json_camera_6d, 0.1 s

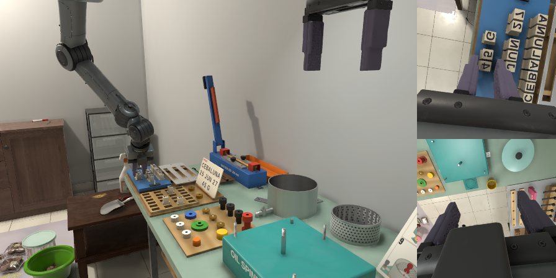R 190 -112 438, 2 97 23, 43 20 -88, 94. L -275 125 1178, -19 74 64, 91 -12 41, 27. Base. Camera 455, -2 -97 -23
{"right": {"position": [0.190, -0.112, 0.438], "rotation": [0.903, -0.117, 0.413, 0.429, 0.200, -0.881], "gripper": 0.094}, "left": {"position": [-0.275, 0.125, 1.178], "rotation": [-0.379, -0.657, 0.651, 0.905, -0.117, 0.408], "gripper": 0.027}, "base": [0.000, 0.000, 0.000]}

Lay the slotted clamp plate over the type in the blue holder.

{"right": {"position": [0.190, -0.112, 0.438], "rotation": [0.903, -0.117, 0.413, 0.429, 0.200, -0.881], "gripper": 0.094}, "left": {"position": [-0.270, 0.114, 1.184], "rotation": [-0.382, -0.642, 0.665, 0.905, -0.116, 0.408], "gripper": 0.027}, "base": [0.000, 0.000, 0.000]}
